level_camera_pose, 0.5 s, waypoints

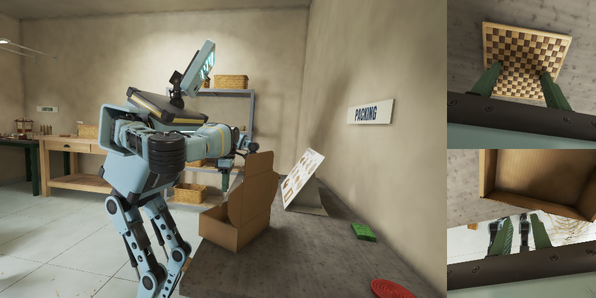R 20 254 820, 0 100 1, -18 1 -98, 30. L 229 367 1510, 1 100 0, -19 0 -98, 66. Base. Camera 391, 1 12 99, 100 -5 0
R505563455500600501482501402030 L557592628501600500481500402066 B500500500

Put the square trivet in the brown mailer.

L544594606501600500478500403066
